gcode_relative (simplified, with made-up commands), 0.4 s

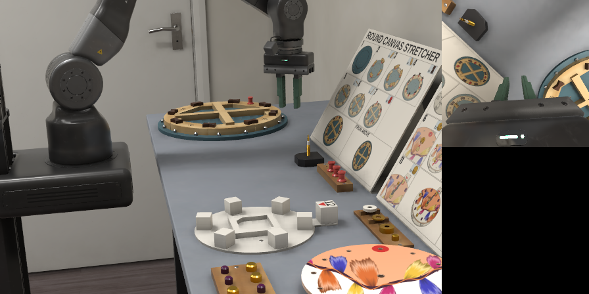R 560 14 105, 0 1 -100, -81 58 0, 26. Base. Camera 161 -1666 488, 13 95 -27, 99 -15 -5

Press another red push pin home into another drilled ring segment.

G91 G1 X7.5 Y-96.0 Z1.8
